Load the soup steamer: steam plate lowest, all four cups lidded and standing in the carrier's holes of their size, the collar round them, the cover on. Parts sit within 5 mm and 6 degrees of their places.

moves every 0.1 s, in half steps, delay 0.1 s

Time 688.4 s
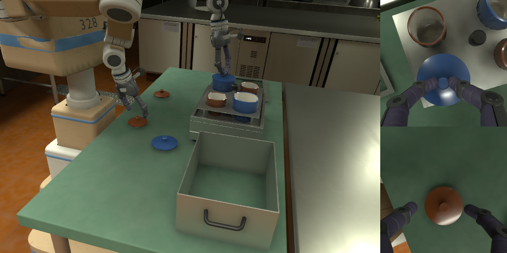C530 R459627486522594526576500435065t500455646i500536646e461525429 L536593507520597489450501414011t500514645i500486646e491508558

Rt500511500i500495500
Rt500507500i500499500
Rt500506499i500488498
Rt500504500i500498500
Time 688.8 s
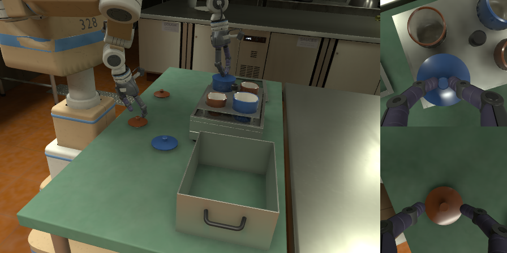C530 R459627486522594526576500435049t500465646i500531646e461525429 L536593507520597488450500414011t500514645i500486646e491508558

Rt500508499i500490498
R500496500t500502500i500504501
hold
R498498501
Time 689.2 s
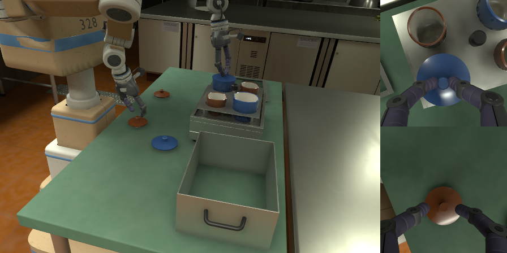C530 R459627486522594526576500435040t500470646i500527646e461525429 L536593507520597488450500414011t500514645i500486646e491508558

hold
hold
R498510501t500511500i500488500 Lt500490496i500515494
R498522501i500488500 L496496501t500499500i500501500
R497524500t500511500i500488500 L496494501t500502500i500498500
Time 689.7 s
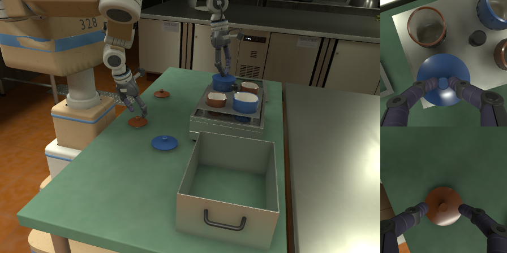C530 R459629486522594526576500435033t500475646i500525647e461528429 L536593507520597488450500414012t500514645i500485646e491508558

R497520500t500502500i500498499 L495492504t500504500i500496500
R497510500t500507498i500489496 L485482511t500511500i500490500
Rt500504500i500495500 L469474522500498500500t500516500i500486500
Ri500498501 L447486536499486498500t500511500i500489500
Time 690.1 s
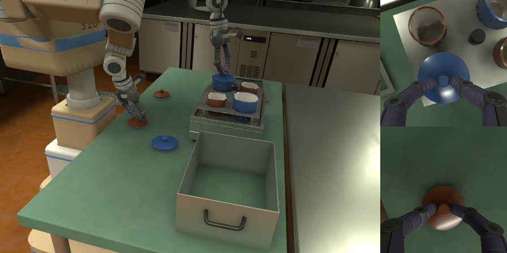C530 R459632486522594526576500435019t500482645i500517645e461531429 L535591508521597488450500414022t500519646i500481646e491506560

Rt500504499i500495499 L429500549498472497500i500494500
Rt500514493i500480490 L430506551498464497500
R498500501t500523488i500467481 L437508546499462496500
R498490501t500523487i500466479 L441508541499462496500e498492514
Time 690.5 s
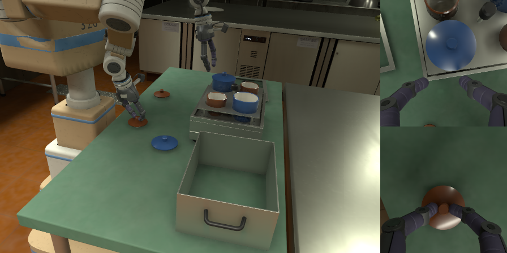C530 R459632486522594526576500435013t500485645i500514645e461531429 L522590517525596491466500406043t500530646i500470646e492503572

R497476500t500524487i500465479 L443506537500462497500
R500452500t500519491i500472486 L444506536500462497500
R509432499t500512495i500480491 L447506533499464496500e493488487
R522416496500504500500 L449508535501462494500e487478475
